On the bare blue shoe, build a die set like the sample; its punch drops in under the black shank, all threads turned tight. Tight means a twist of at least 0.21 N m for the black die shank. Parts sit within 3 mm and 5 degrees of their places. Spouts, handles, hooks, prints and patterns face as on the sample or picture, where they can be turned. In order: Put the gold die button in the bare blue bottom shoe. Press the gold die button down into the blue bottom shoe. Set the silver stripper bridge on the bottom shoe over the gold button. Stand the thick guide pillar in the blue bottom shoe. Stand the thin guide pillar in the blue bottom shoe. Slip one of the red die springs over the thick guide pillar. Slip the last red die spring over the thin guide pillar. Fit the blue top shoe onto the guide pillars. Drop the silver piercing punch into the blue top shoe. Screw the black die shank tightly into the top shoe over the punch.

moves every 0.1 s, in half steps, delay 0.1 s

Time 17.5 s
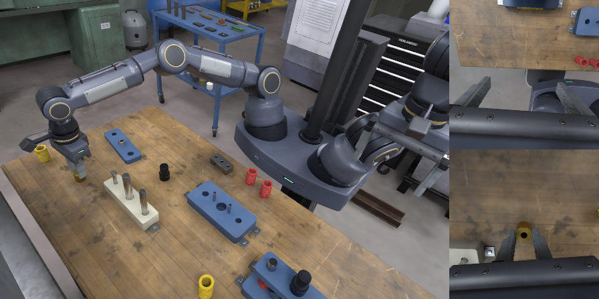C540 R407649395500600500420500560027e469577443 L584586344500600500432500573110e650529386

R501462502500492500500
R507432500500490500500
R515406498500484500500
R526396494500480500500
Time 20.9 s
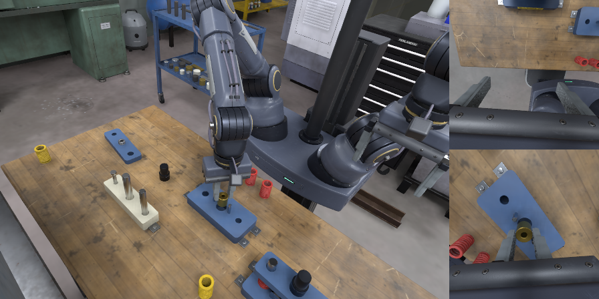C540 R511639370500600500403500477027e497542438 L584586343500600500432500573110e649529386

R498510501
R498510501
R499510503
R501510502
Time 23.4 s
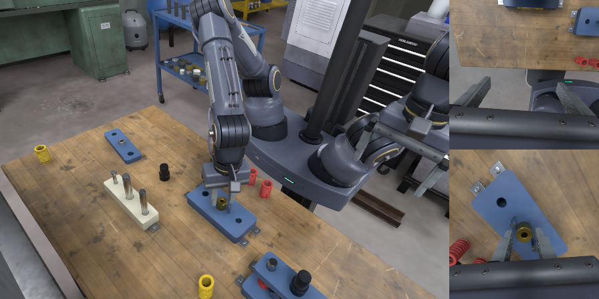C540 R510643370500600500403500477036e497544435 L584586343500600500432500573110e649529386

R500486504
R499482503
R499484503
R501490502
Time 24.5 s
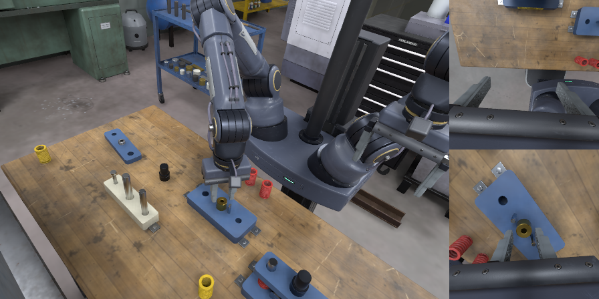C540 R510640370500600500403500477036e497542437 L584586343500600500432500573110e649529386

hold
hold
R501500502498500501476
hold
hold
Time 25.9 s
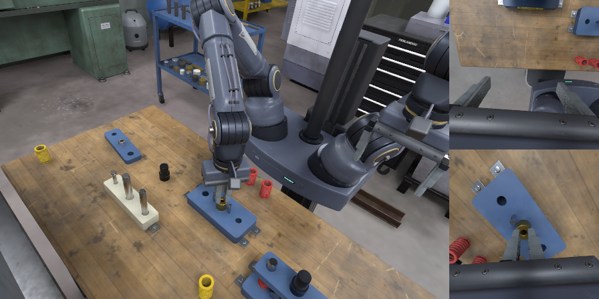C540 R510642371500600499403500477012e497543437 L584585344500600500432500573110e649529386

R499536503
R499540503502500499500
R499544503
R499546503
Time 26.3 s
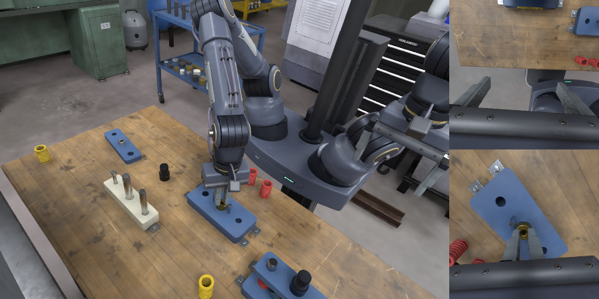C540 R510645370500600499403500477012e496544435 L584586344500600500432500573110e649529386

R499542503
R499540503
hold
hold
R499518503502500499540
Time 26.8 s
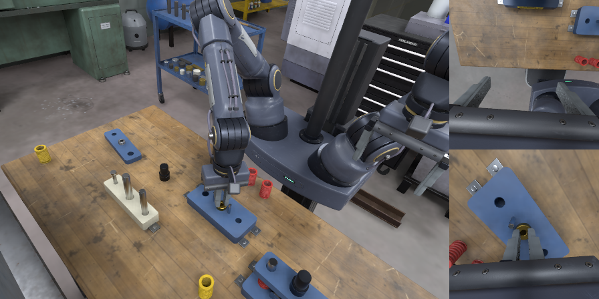C540 R510646370500600500403500477012e496545434 L584586344500600500432500573110e649529386

R499494503500498500540
R500464504500494500540
R502434511500488500540
R503420537500482500500
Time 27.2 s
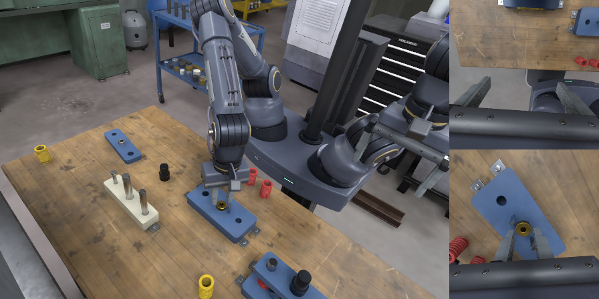C540 R510641371500600500403500474038e497543436 L584586343500600500432500573110e649529386

R505426567500476500500
R503456591498474501500
R503488607500474500500
R503510616500474500500
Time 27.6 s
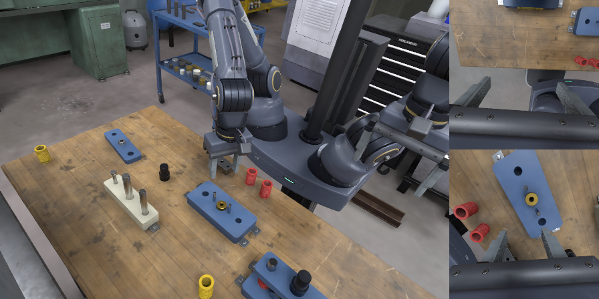C540 R511629386500600499409499458056e499535452 L584585344500600500432500573110e649529386

R504522614500474500500
R505534611500474500500
R504542602500474500500
R503550572500478500500
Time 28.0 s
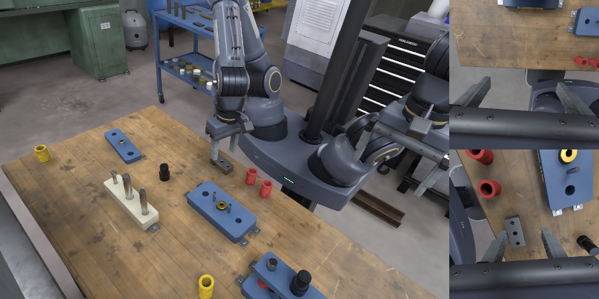C540 R511636412500600499421499439056e504529474 L584585344500600500432500573110e649529386

R502552538502484499500
R501534513
R500512504501498502500
hold
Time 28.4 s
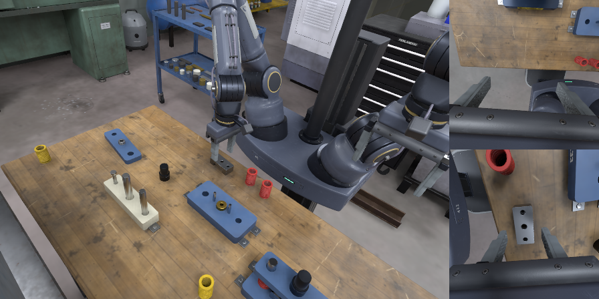C540 R511643417500600499425500433056e502530473 L584586343500600500432500573110e649529386

hold
hold
hold
R502500499
R502502499
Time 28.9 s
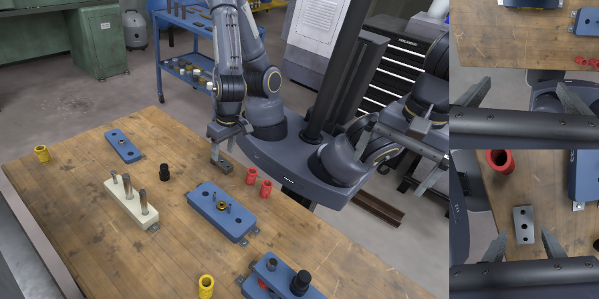C540 R511643417499600499426499433056e502530473 L584586344500600500432500573110e649529386

hold
hold
hold
R501510502
R502524499
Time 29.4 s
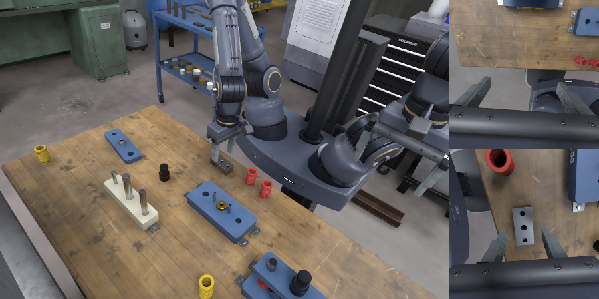C540 R511644417499600499426499433056e502530472 L584586344500600500432500573110e649529386

R502534499e475518473
R502536499
R501532502
R501524502
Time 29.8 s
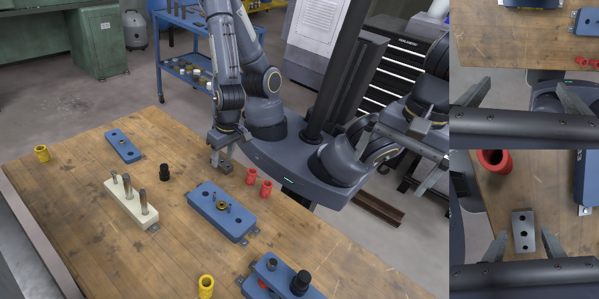C540 R512650416500600500425499433056e497533467 L584586344500600500432500573110e649529386

R501512502
R502504503
hold
hold
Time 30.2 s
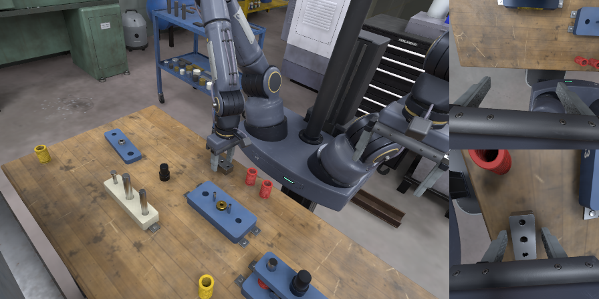C540 R512654416499600499426499433056e496535464 L584586344500600500432500573110e649529386

R500498500500500500460
R500498500500500500460
R501500502500500500460
hold
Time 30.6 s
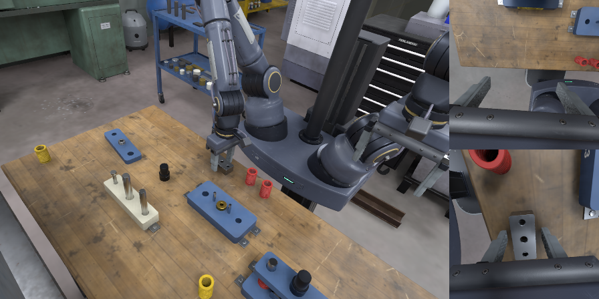C540 R512654416500600500426499433056e496535464 L584586344500600500432500573110e649529386

hold
R501498502500500500460
R501498502500500500490
R501498502500500500490
R501494502500500500490
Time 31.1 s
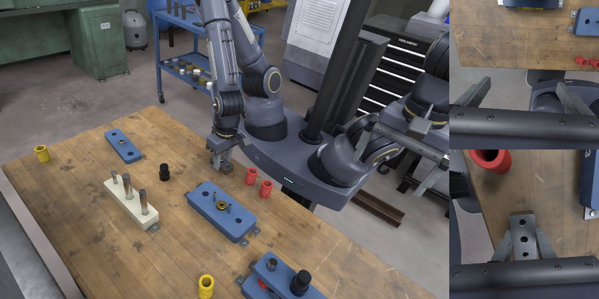C540 R512654416500600500426499433036e496535464 L584586344500600500432500573110e649529386

R499474498
R498452489500498500500
R501438462
R501432434498496501500
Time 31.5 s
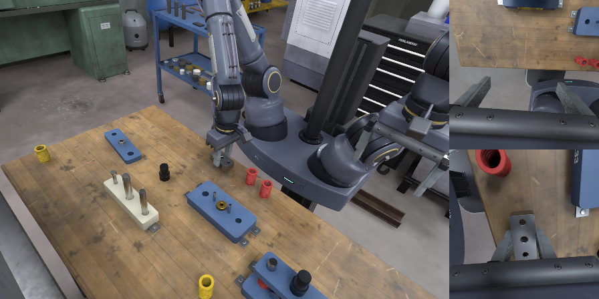C540 R511647415500600500426500433036e498533467 L584586344500600500432500573110e649529386

R498440413
R497452404500496500500
R498462397500496500500
R498464397499496498500
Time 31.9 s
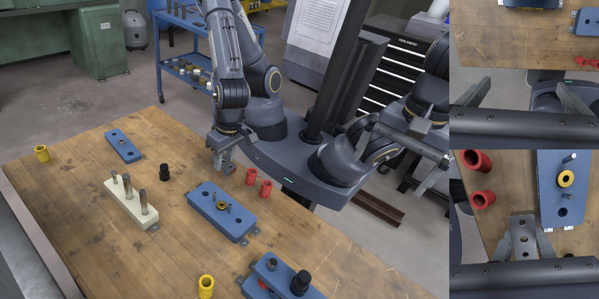C540 R511635392500600500428500430036e496535458 L584586343500600500432500573110e649529386

R498468397497496499500
R497476404498496501500
R498500429
R498522462
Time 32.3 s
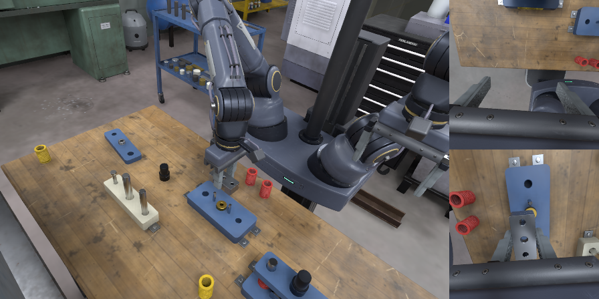C540 R510630373500600500430500429036e495540446 L584586343500600500432500573110e649529386

R499520487
hold
hold
hold
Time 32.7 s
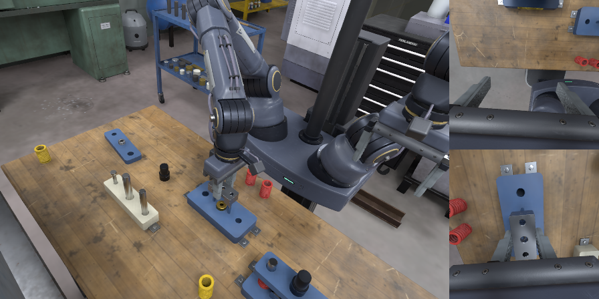C540 R510634370500600500430499429036e495543440 L584586344500600500432500573110e650529386

hold
hold
hold
R502496503
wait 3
R501506502500498500500
R501516502
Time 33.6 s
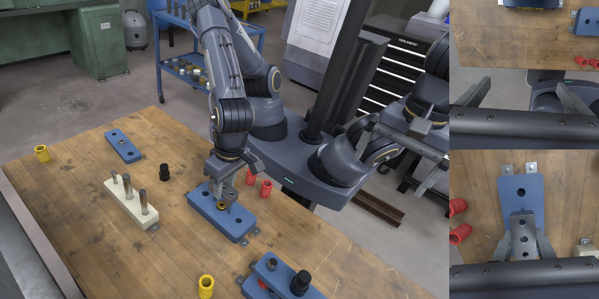C540 R510634370500600499430499429036e495543440 L584586343500600500432500573110e649529386

R501520502
R501518502
R501520502
R499524503
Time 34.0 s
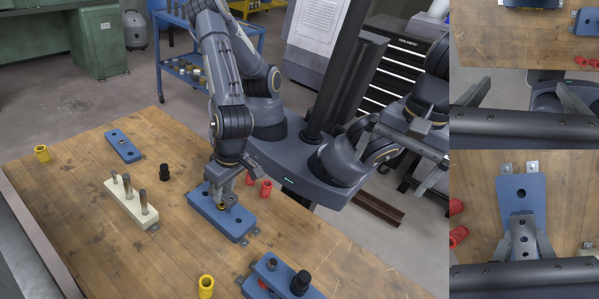C540 R510638370500600500431500428036e494544438 L584586343500600500432500573110e649529386

R499526503
R502530503
R502530503
R500528504
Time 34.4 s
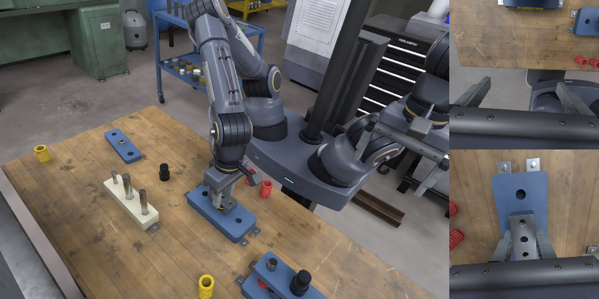C540 R510644370500600499431499428036e493546436 L584586344500600500432500573110e649529386

R500526504
R500524504
R500518504
hold
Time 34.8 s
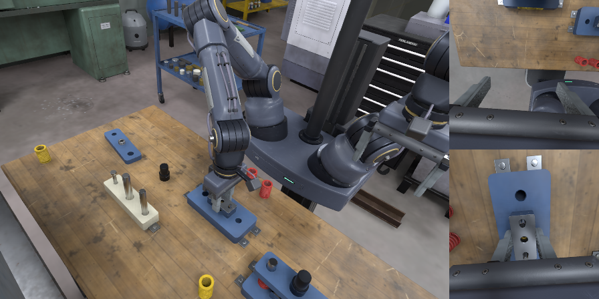C540 R510647370500600499431499428036e493547435 L584586344500600500432500573110e649529386

hold
R500512504500500500514
R500506504
R500500504
R500496504
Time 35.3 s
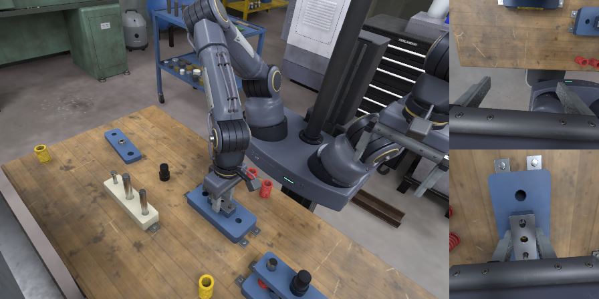C540 R510647370500600499431499428036e493547435 L584586343500600500432500573110e649529386

R502494503
R501490502
R501470502e497494511
R495448503
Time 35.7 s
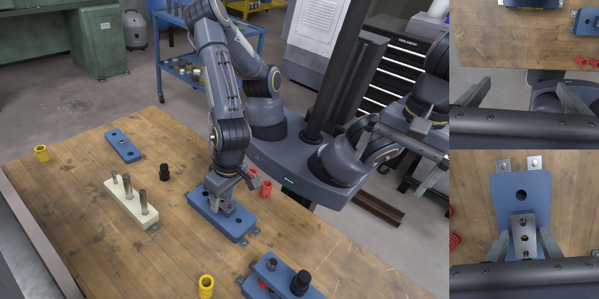C540 R511644370500600500431499428050e493546436 L584586343500600500432500573110e649529386

R471436506
R446432506500502500500
R423440508
R411454511500502500500
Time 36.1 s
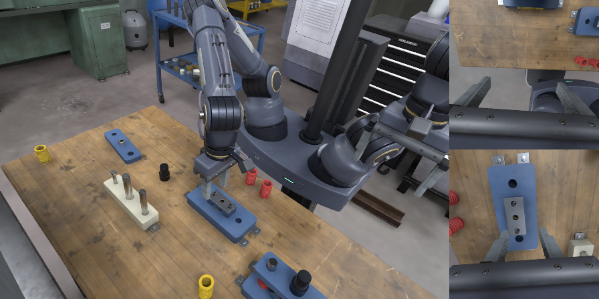C540 R500630371500600499430499429050e492543444 L584586344500600500432500573110e649529386

R407462511500502500500
R404464510500502500500
R404466510500502500500
R402466511
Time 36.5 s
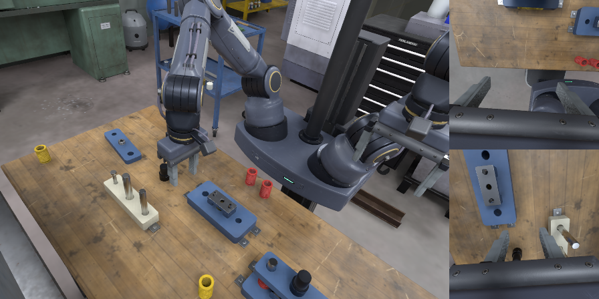C540 R479622373500600499429500430050e488544449 L584586344500600500432500573110e649529386

R404468510501502502500
R401470509
R404478510498502501500
R408490510498504501500
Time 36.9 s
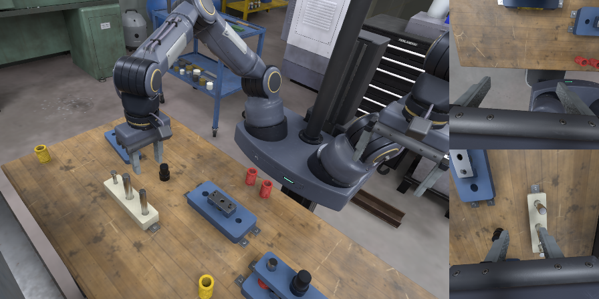C540 R458616374500600499428500431050e484549448 L584586343500600500432500573110e650529386

R435512508
R465532504
R488526503
hold
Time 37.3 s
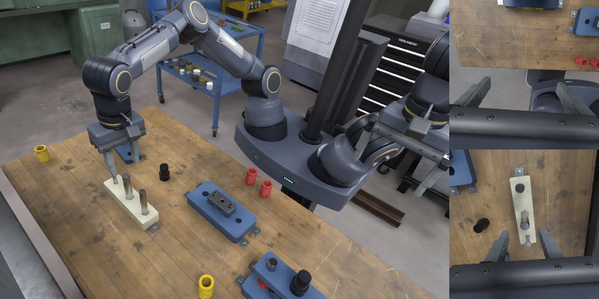C540 R448621375500600499427500431050e481553447 L584586344500600500432500573110e650529386

hold
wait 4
R503498501
hold
hold
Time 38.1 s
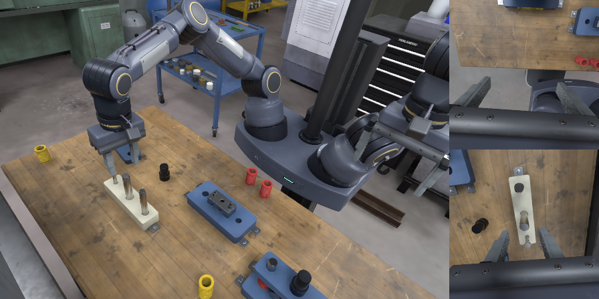C540 R448621375500600499427499431050e481553447 L584586344500600500432500573110e650529386

hold
R502516499500500500489
R502538496
R502560499
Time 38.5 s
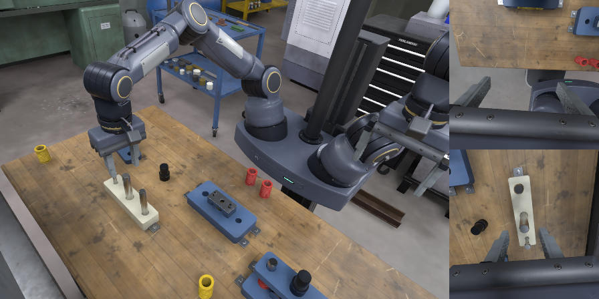C540 R448623375500600499427499431050e481553446 L584586344500600500432500573110e650529386

R503576501e479528496
R501580502
R501578502
R500560504
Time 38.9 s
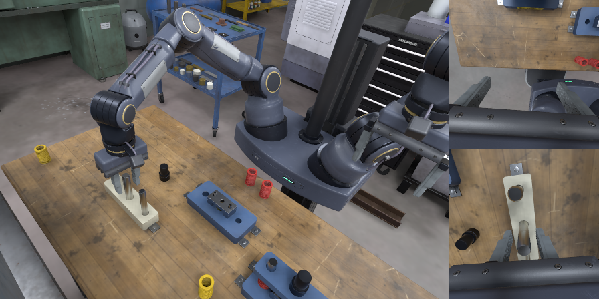C540 R449639374500600499427499431039e477559445 L584586344500600500432500573110e650529386

R501538502
R503516501
hold
hold
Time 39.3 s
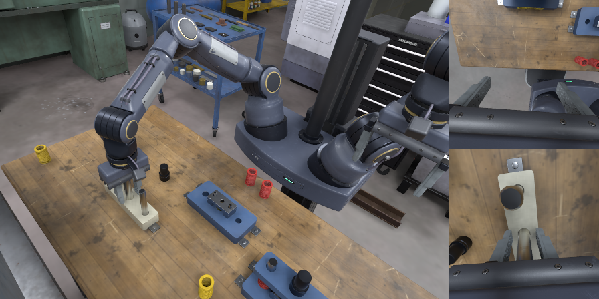C540 R449647374500600499427499431039e475562444 L584586344500600500432500573110e650529386

hold
hold
R501498502500500500461
hold
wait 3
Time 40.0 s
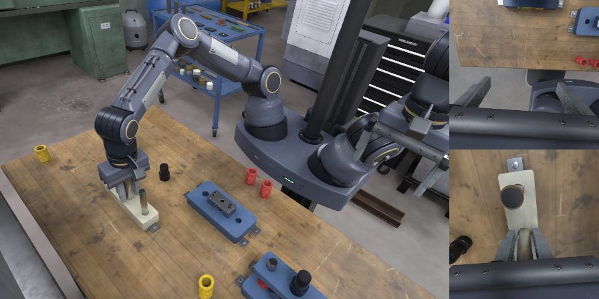C540 R449647374500600499427499431022e475562444 L584586344500600500432500573110e650529386

hold
R501488502
R501468502
R505446501
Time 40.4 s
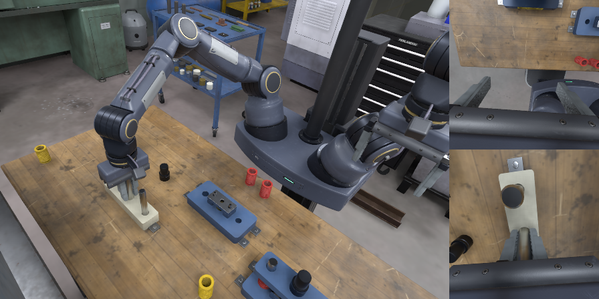C540 R449646375500600499427500431018e475562444 L584586344500600500432500573110e650529386

R513432502
R536434507
R573450510
R600468513
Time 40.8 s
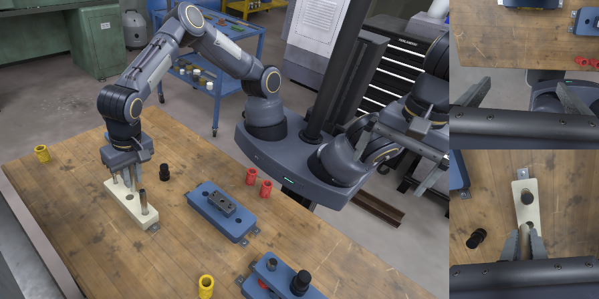C540 R457632375500600499427499431018e480553448 L584586344500600500432500573110e650529386

R613478515
R610484517e528464520
R612488517
R611496516
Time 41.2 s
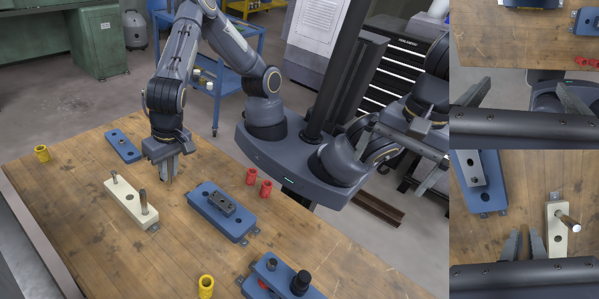C540 R478629378499600499427499431018e486545452 L584586344500600500432500573110e650529386

R610506514
R587522514
R549540508
R519540505
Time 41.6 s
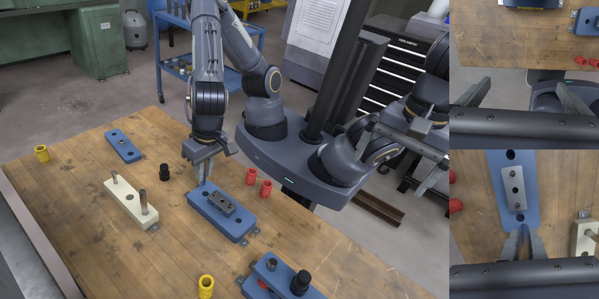C540 R498632381499600499427499431018e492540452 L584586344500600500432500573110e649529386

R505522501
hold
hold
R499496503
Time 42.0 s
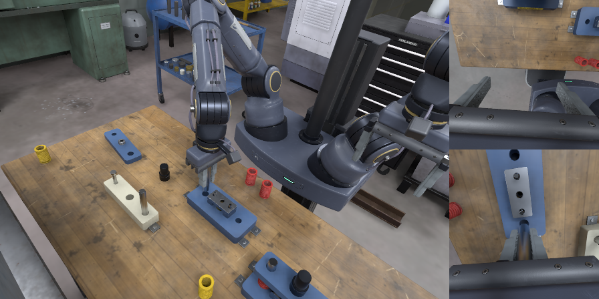C540 R499637381500600499427499431018e491541450 L584586344500600500432500573110e649529386

hold
hold
R499498503
hold
R499496503
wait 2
